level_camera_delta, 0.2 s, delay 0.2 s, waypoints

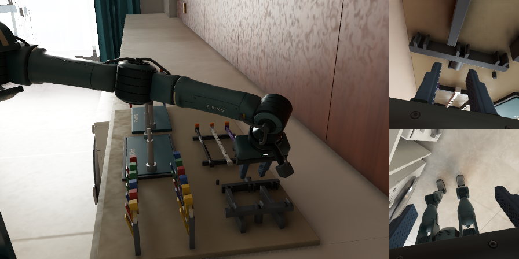R -362 223 325, 0 100 0, -58 0 -82, 110. L 129 426 787, -8 87 49, -98 1 -17, 36. Base. Camera 481, -1 37 93, 100 2 0

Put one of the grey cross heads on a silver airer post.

R500500500 L499509506500499501500 B500500500
